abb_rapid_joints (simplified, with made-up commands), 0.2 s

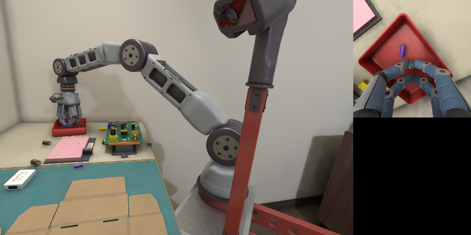R joints -5 50 56 0 74 -9, 1038 59 833, -1 1 -100, 97 23 0, 7, tips 19 -12 147, 18 11 147, -18 6 145, -18 -6 145. Torso joints 226. Base. Camera 224 591 1129, 43 -87 -26, -88 -46 8
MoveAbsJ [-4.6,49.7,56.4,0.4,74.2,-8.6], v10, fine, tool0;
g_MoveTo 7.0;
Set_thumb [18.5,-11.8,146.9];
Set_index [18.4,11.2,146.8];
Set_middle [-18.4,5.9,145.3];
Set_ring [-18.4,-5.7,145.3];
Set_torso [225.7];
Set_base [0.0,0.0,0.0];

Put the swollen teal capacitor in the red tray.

g_MoveTo 0.0;
Set_thumb [18.5,-11.3,146.4];
Set_index [18.4,10.3,146.3];
Set_middle [-18.4,5.4,144.8];
Set_ring [-18.4,-5.2,144.8];
